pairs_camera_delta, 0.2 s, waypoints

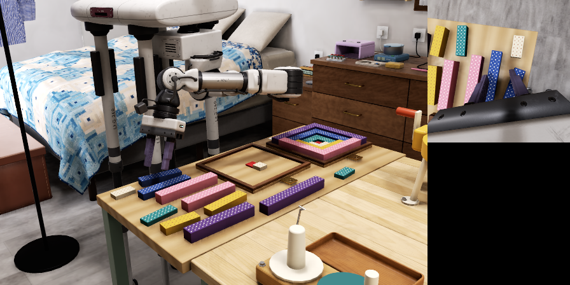R -150 56 1186, -17 99 -3, -87 -14 47, 45. Camera 1391, -4 -94 -35

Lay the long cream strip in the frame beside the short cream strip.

position x=-38 y=+9 z=-10 rotation rx=+0.0 ry=+8.8 rz=+3.6
